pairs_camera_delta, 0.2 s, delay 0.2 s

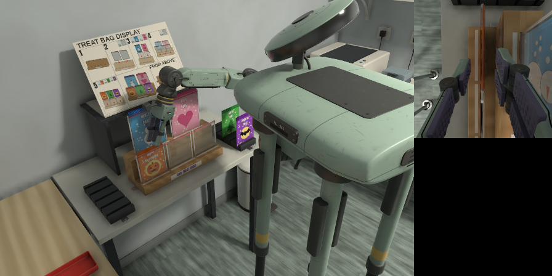R -199 4 1259, -27 92 27, -64 -38 67, 30. Base. Camera 862, -6 -85 -53

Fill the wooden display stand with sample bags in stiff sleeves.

position x=+69 y=-51 z=+39 rotation rx=-0.4 ry=+0.2 rz=-0.3 | base forward=+0 left=+0 turn_left=+0.0
